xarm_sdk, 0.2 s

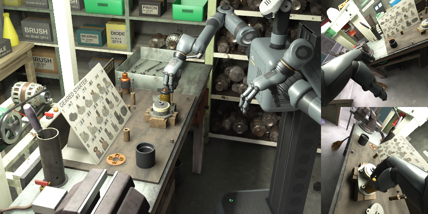R 477 -150 964, 3 3 -100, 74 68 5, 7, tips 17 35 124, 25 59 124, 6 60 125, -14 43 57. L 249 422 1176, 0 1 -100, -100 0 0, 96, tips 17 13 122, 29 -106 123, 6 -107 125, -18 -107 121. Base. Camera 677 1584 1848, -7 -87 -49, -100 8 -1
right.set_servo_cartesian([477.3, -149.8, 963.8, 177.3, 0.0, 132.5])
right.set_gripper_position(65)
right.move_thumb(17.0, 35.4, 123.7)
right.move_index(24.6, 58.8, 124.5)
right.move_middle(5.6, 59.6, 124.9)
right.move_ring(-13.6, 42.8, 56.6)
left.set_servo_cartesian([248.5, 422.2, 1175.7, 179.8, 0.4, -90.0])
left.set_gripper_position(850)
left.move_thumb(16.9, 12.7, 122.0)
left.move_index(29.1, -106.0, 123.5)
left.move_middle(5.6, -106.9, 124.6)
left.move_ring(-18.0, -107.0, 121.0)
base.move(0.0, 0.0, 0.0)

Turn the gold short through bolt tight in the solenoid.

right.set_servo_cartesian([477.3, -149.7, 964.3, 177.3, 0.0, 132.5])
right.set_gripper_position(104)
right.move_thumb(16.7, 32.8, 123.8)
right.move_index(24.6, 61.3, 124.4)
right.move_middle(5.6, 62.3, 125.0)
right.move_ring(-13.3, 42.0, 56.4)
left.set_servo_cartesian([248.4, 422.4, 1175.6, 179.8, 0.4, -90.0])
